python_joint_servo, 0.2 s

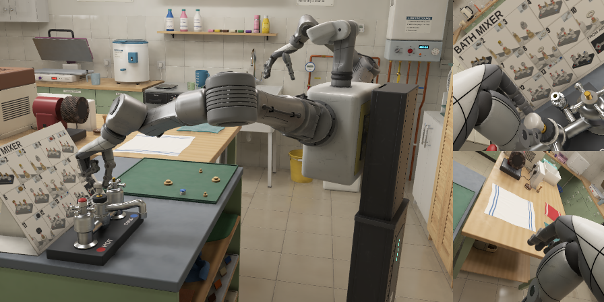R joints 27 97 16 111 -84 93 -150, 445 -400 1238, 0 0 -100, 100 0 0, 104, tips 9 -10 133, 25 112 135, 7 113 135, -11 113 131. L joints 97 112 -111 121 66 -47 61, 530 570 1034, -1 -2 -100, -94 -34 2, 11, tips 15 -31 134, 17 -68 135, 7 -49 68, -11 -47 60. Torso joints 697. Base. Camera -352 1361 1464, 49 -82 -28, -86 -52 2
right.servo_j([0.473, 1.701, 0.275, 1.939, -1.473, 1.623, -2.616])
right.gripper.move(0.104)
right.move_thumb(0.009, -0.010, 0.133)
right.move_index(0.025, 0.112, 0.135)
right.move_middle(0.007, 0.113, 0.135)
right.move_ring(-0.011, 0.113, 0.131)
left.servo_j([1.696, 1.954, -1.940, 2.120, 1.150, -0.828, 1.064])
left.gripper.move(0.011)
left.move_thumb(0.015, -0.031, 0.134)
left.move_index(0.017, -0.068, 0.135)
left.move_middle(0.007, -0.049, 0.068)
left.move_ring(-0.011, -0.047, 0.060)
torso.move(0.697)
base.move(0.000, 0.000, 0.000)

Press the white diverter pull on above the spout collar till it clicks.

left.servo_j([1.679, 1.949, -1.949, 2.118, 1.128, -0.807, 1.081])
left.gripper.move(0.000)
left.move_thumb(0.017, -0.055, 0.126)
left.move_index(0.021, -0.045, 0.126)
left.move_ring(-0.011, -0.046, 0.061)
